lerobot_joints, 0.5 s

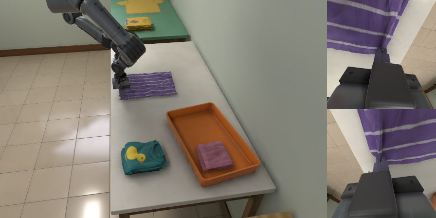R joints 46 27 -117 99 -45 -45 63, 190 -115 14, -1 0 -100, 100 0 -1, 3. L joints -25 16 -33 102 3 -73 -57, 195 123 14, 0 0 -100, -100 0 0, 3. Torso joints 608. Base. Camera 229 -1386 933, 12 77 -63, 99 -16 0
{"right_j1.pos": 46.0, "right_j2.pos": 26.5, "right_j3.pos": -117.1, "right_j4.pos": 99.0, "right_j5.pos": -45.0, "right_j6.pos": -44.7, "right_j7.pos": 63.3, "right_grip.pos": 3, "left_j1.pos": -24.8, "left_j2.pos": 16.0, "left_j3.pos": -33.5, "left_j4.pos": 101.9, "left_j5.pos": 3.4, "left_j6.pos": -72.7, "left_j7.pos": -56.7, "left_grip.pos": 3, "t1.pos": 607.8, "forward.pos": 0.0, "left.pos": 0.0, "turn_left.pos": 0.0}

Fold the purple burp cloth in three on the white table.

{"right_j1.pos": 46.7, "right_j2.pos": 26.6, "right_j3.pos": -116.3, "right_j4.pos": 99.5, "right_j5.pos": -47.8, "right_j6.pos": -43.1, "right_j7.pos": 65.0, "right_grip.pos": 5, "left_j1.pos": -25.1, "left_j2.pos": 15.1, "left_j3.pos": -32.0, "left_j4.pos": 102.8, "left_j5.pos": 2.2, "left_j6.pos": -74.9, "left_j7.pos": -57.4, "left_grip.pos": 5, "t1.pos": 607.9, "forward.pos": 0.1, "left.pos": 0.2, "turn_left.pos": 0.0}
